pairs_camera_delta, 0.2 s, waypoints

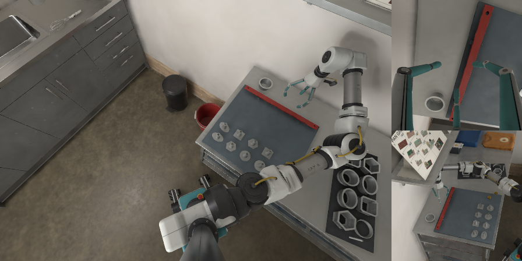R 558 -182 941, -1 37 93, -79 56 -23, 92, tips 0 -52 199, 45 26 200, -45 26 200. Base. Camera 914, -1 -36 -93

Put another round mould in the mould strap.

position x=-51 y=-59 z=+22 rotation rx=+0.2 ry=-0.3 rz=-0.6 grip=+1 thumb thumb_x=+0 thumb_y=+0 thumb_z=+0 index index_x=+0 index_y=+0 index_z=+0 middle middle_x=+0 middle_y=+0 middle_z=+0 | base forward=+0 left=+0 turn_left=+0.0
